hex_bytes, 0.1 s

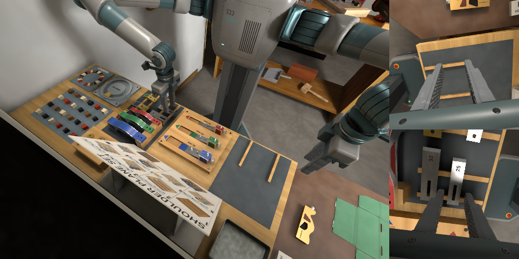R -98 605 560, 0 100 0, 53 0 85, 38. L 363 480 223, 0 100 0, -53 0 -85, 40. Base. Camera 649, 3 81 58, 100 -3 0

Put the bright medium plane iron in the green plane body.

801801830800800800B4A800800800800800800B05800800800
